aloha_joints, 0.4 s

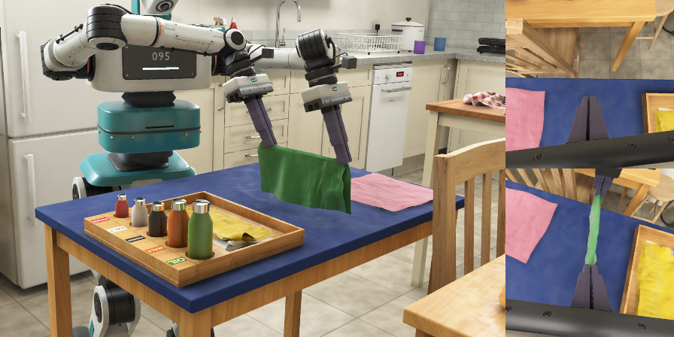R joints 109 -7 -96 89 -100 72 74, 456 171 156, 45 22 -87, 44 -90 0, 2. L joints 93 34 -82 76 69 -92 -114, 640 260 154, 35 17 -92, 44 -90 0, 2. Torso joints 244. Base. Camera 1728 -519 480, -86 44 -26, 44 90 3
[1.631, 0.595, -1.424, 1.321, 1.211, -1.599, -1.997, 0.01, 1.900, -0.118, -1.681, 1.555, -1.743, 1.255, 1.290, 0.01, 0.244, 0.000, 0.000, 0.000]

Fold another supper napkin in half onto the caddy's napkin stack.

[1.630, 0.600, -1.423, 1.327, 1.210, -1.595, -1.997, 0.00, 1.901, -0.122, -1.681, 1.552, -1.742, 1.258, 1.290, 0.00, 0.244, 0.000, 0.000, -0.148]
